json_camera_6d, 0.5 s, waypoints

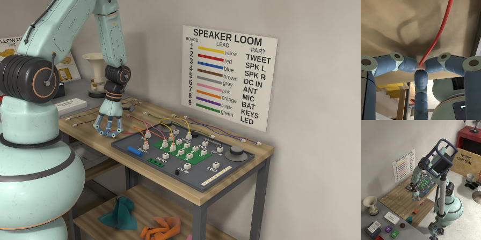R -288 62 1358, -22 94 25, 11 28 -95, 7, tips 0 -14 132, 10 7 132, -7 4 130. Base. Camera 603, 2 -92 -39
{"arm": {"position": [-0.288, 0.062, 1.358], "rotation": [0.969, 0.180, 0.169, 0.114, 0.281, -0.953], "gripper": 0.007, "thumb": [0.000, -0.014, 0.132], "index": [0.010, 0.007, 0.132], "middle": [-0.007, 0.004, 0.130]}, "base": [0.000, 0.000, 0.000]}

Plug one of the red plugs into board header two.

{"arm": {"position": [-0.268, -0.007, 1.338], "rotation": [0.945, 0.073, 0.320, 0.287, 0.288, -0.914], "gripper": 0.000, "thumb": [0.000, -0.009, 0.129], "index": [0.005, 0.001, 0.127], "middle": [-0.006, 0.002, 0.129]}, "base": [0.000, 0.000, 0.000]}
